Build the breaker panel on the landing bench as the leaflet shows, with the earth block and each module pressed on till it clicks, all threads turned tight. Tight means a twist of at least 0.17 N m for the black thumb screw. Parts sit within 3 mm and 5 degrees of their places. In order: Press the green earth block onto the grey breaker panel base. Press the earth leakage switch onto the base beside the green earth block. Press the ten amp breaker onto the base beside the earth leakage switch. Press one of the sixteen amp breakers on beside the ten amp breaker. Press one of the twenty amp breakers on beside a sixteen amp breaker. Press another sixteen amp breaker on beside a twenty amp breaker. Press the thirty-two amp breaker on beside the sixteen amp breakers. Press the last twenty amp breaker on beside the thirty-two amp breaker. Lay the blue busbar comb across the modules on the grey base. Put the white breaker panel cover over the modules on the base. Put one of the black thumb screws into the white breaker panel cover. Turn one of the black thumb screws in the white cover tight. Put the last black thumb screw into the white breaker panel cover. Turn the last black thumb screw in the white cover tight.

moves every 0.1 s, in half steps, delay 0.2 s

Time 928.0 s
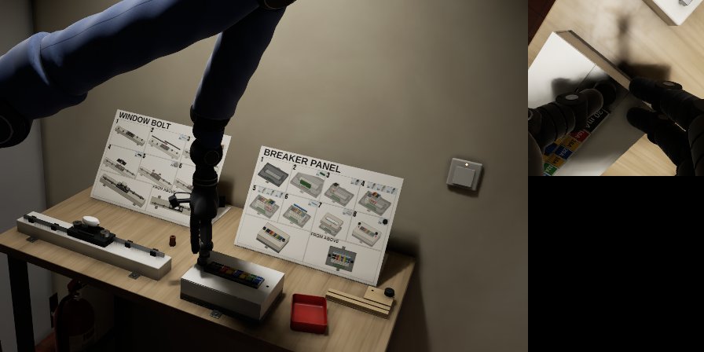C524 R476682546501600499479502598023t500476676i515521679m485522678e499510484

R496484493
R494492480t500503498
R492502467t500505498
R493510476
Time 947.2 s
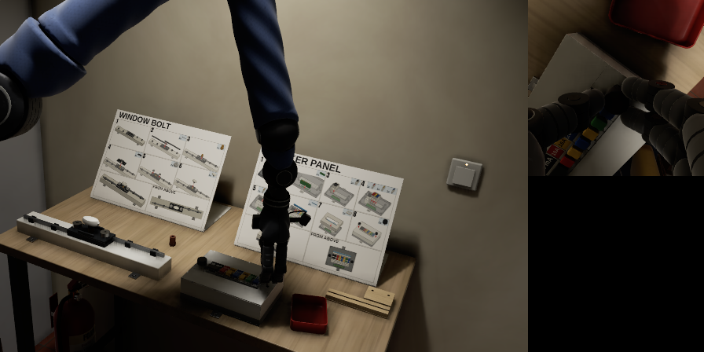C524 R517681525500600500516500401014t500478676i515514678m485516677e479489534

R501502497
R499502498
R499502498
R499502498
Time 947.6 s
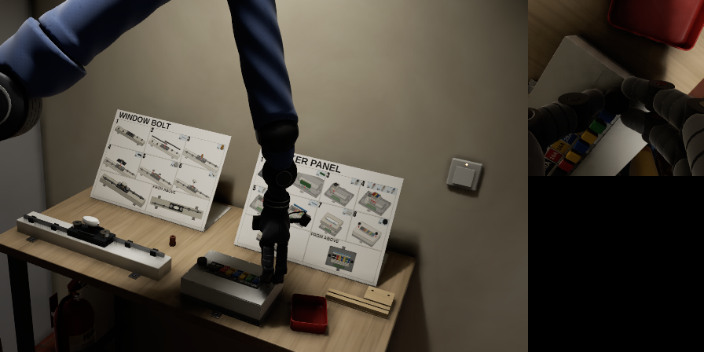C524 R518682525501600499516499401014t500478676i515514678m485516677e480490535

R498502497
R498502497
R498502497
R497502499
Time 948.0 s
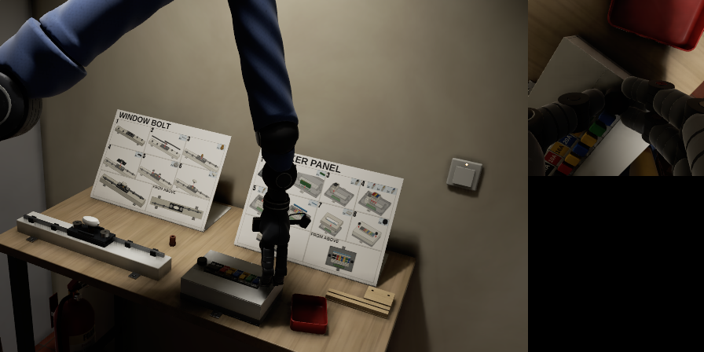C524 R518683525501600500517499401014t500478676i515514678m485515677e480491535

R497504499
R498496497
R498496497
hold
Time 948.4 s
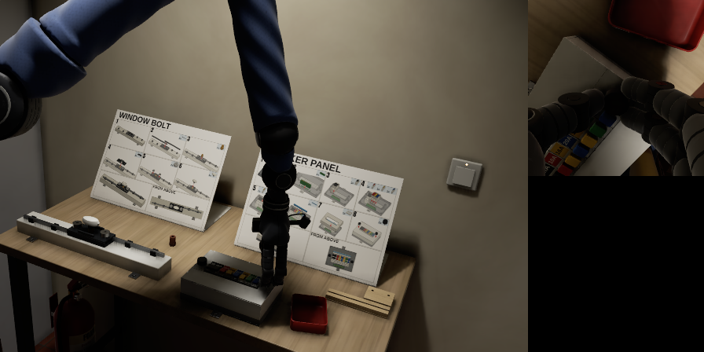C524 R518683525501600499516499401014t500478676i515514677m485515677e481491535

hold
hold
hold
hold
R501498497
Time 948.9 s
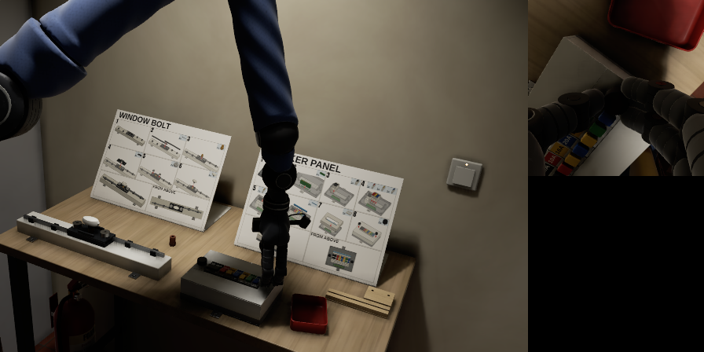C524 R518683525501600500516499401014t500478676i515514677m485515677e480491535

hold
R497498499
hold
R496498498
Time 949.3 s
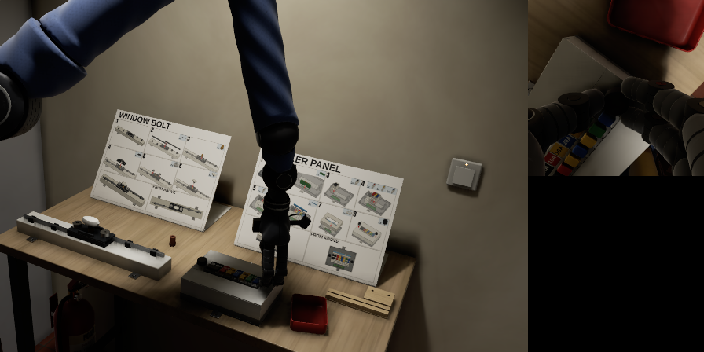C524 R518683525501600500516499401014t500478676i515514677m485515677e480491535

R496498498
R495498496
R497498495
R499498496
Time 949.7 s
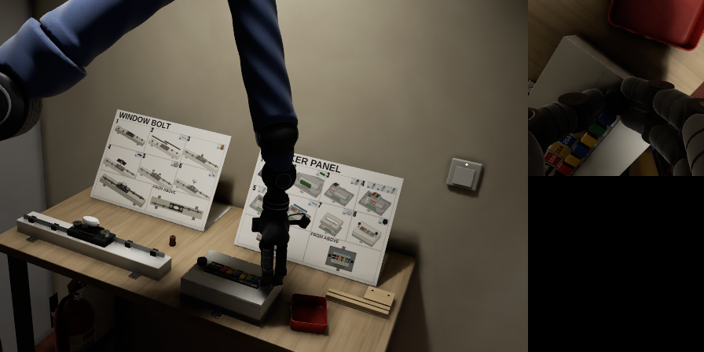C524 R517683525501600499516499401014t500478676i515514677m485515677e480491535

hold
R499498498
hold
hold
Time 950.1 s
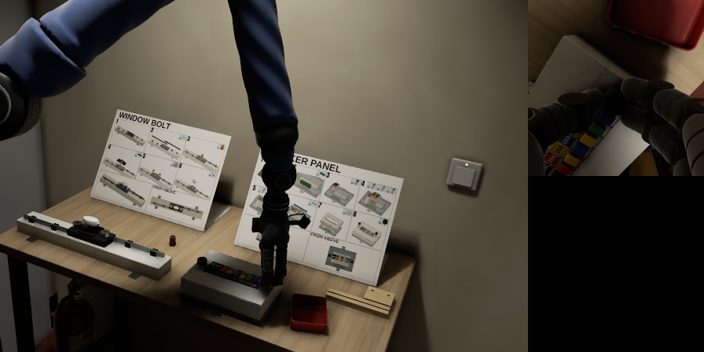C524 R518683525501600500517499401014t500478676i515514677m485515677e480491535

hold
R499500498
R499502498
R499504498
